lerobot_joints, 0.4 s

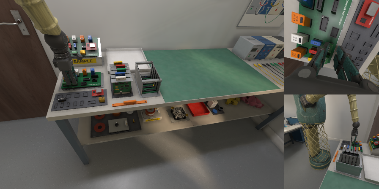R joints 116 -14 -2 98 25 -19 70, 729 -119 67, 1 0 -100, -99 -14 -1, 25. Torso joints 807. Base. Camera 112 -412 580, 69 -13 -71, -9 -99 9
{"j1.pos": 115.8, "j2.pos": -14.2, "j3.pos": -2.0, "j4.pos": 97.9, "j5.pos": 24.7, "j6.pos": -18.6, "j7.pos": 70.3, "grip.pos": 23, "t1.pos": 806.9, "forward.pos": 0.0, "left.pos": 0.0, "turn_left.pos": 0.0}

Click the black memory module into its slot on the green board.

{"j1.pos": 118.0, "j2.pos": -15.5, "j3.pos": 2.6, "j4.pos": 107.6, "j5.pos": 24.7, "j6.pos": -10.4, "j7.pos": 67.7, "grip.pos": 22, "t1.pos": 806.8, "forward.pos": 0.1, "left.pos": 0.0, "turn_left.pos": 0.0}
